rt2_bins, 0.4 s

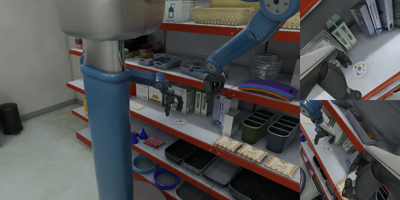R 286 -349 312, 0 -1 -100, 88 47 -1, 15, tips 24 41 155, 25 92 156, 9 62 105, -14 57 94, -30 56 85. L 399 -36 103, -1 0 -100, -100 7 1, 96, tips 21 -8 177, 34 -125 178, 9 -126 178, -14 -57 93, -31 -56 84. Camera -749 -886 809, 67 63 -40, 68 -73 -1

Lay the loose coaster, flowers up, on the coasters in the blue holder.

0 128 128 128 128 128 128 227 128 128 128 128 128 128 128 128 128 128 128 128 128 128 128 136 124 120 127 128 128 74 128 128 128 128 128 128 128 128 128 128 128 128 128 128 128
